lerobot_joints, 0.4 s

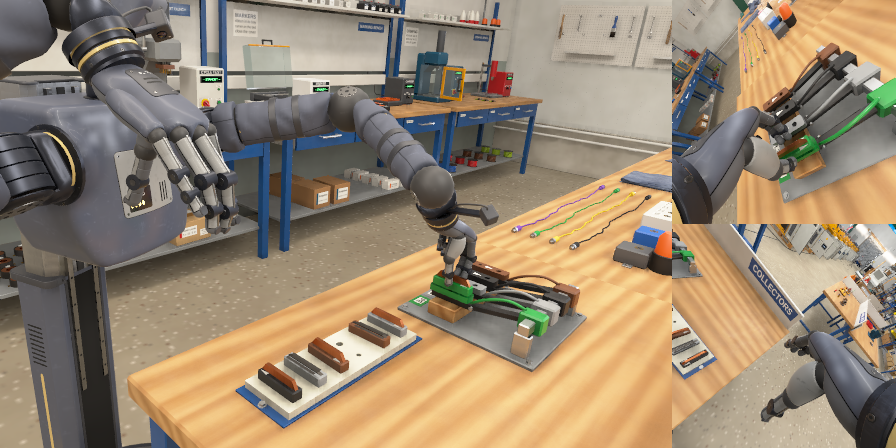R joints 121 70 -77 117 -88 98 -133, 437 -303 1224, 0 0 -100, 100 0 0, 96, tips 15 -12 123, 21 106 124, 4 106 125, -13 107 122, -28 104 102. L joints 105 23 -120 73 77 -90 119, 651 243 970, 0 1 -100, -34 -94 -1, 27, tips 15 -25 125, 24 -67 126, 7 -68 125, -10 -41 61, -22 -40 55. Torso joints 680. Base. Camera 765 -707 1392, -34 88 -34, 92 38 6
{"right_j1.pos": 121.0, "right_j2.pos": 70.3, "right_j3.pos": -76.7, "right_j4.pos": 117.4, "right_j5.pos": -88.3, "right_j6.pos": 97.7, "right_j7.pos": -133.0, "right_grip.pos": 100, "right_thumb_x.pos": 15.0, "right_thumb_y.pos": -12.0, "right_thumb_z.pos": 123.1, "right_index_x.pos": 21.1, "right_index_y.pos": 105.6, "right_index_z.pos": 124.2, "right_middle_x.pos": 3.9, "right_middle_y.pos": 106.3, "right_middle_z.pos": 125.3, "right_ring_x.pos": -12.5, "right_ring_y.pos": 106.7, "right_ring_z.pos": 121.6, "right_little_x.pos": -28.2, "right_little_y.pos": 104.4, "right_little_z.pos": 102.2, "left_j1.pos": 105.2, "left_j2.pos": 22.9, "left_j3.pos": -119.9, "left_j4.pos": 73.2, "left_j5.pos": 77.5, "left_j6.pos": -89.7, "left_j7.pos": 119.0, "left_grip.pos": 28, "left_thumb_x.pos": 14.9, "left_thumb_y.pos": -25.4, "left_thumb_z.pos": 124.8, "left_index_x.pos": 23.7, "left_index_y.pos": -67.3, "left_index_z.pos": 125.5, "left_middle_x.pos": 6.9, "left_middle_y.pos": -67.6, "left_middle_z.pos": 125.2, "left_ring_x.pos": -10.0, "left_ring_y.pos": -40.8, "left_ring_z.pos": 60.9, "left_little_x.pos": -22.1, "left_little_y.pos": -39.7, "left_little_z.pos": 54.9, "t1.pos": 679.9, "forward.pos": 0.0, "left.pos": 0.0, "turn_left.pos": 0.0}

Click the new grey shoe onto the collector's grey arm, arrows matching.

{"right_j1.pos": 120.9, "right_j2.pos": 70.5, "right_j3.pos": -76.8, "right_j4.pos": 117.5, "right_j5.pos": -88.3, "right_j6.pos": 97.6, "right_j7.pos": -133.0, "right_grip.pos": 100, "right_thumb_x.pos": 14.9, "right_thumb_y.pos": -12.0, "right_thumb_z.pos": 123.1, "right_index_x.pos": 21.1, "right_index_y.pos": 105.6, "right_index_z.pos": 124.2, "right_middle_x.pos": 3.9, "right_middle_y.pos": 106.3, "right_middle_z.pos": 125.3, "right_ring_x.pos": -12.6, "right_ring_y.pos": 106.7, "right_ring_z.pos": 121.6, "right_little_x.pos": -28.2, "right_little_y.pos": 104.3, "right_little_z.pos": 102.2, "left_j1.pos": 109.8, "left_j2.pos": 20.9, "left_j3.pos": -117.8, "left_j4.pos": 80.9, "left_j5.pos": 81.5, "left_j6.pos": -95.6, "left_j7.pos": 125.3, "left_grip.pos": 27, "left_thumb_x.pos": 14.8, "left_thumb_y.pos": -25.9, "left_thumb_z.pos": 124.9, "left_index_x.pos": 23.7, "left_index_y.pos": -67.6, "left_index_z.pos": 125.2, "left_middle_x.pos": 6.5, "left_middle_y.pos": -67.6, "left_middle_z.pos": 125.3, "left_ring_x.pos": -9.9, "left_ring_y.pos": -40.5, "left_ring_z.pos": 65.9, "left_little_x.pos": -21.0, "left_little_y.pos": -38.8, "left_little_z.pos": 59.0, "t1.pos": 680.6, "forward.pos": -0.2, "left.pos": 0.0, "turn_left.pos": 0.0}
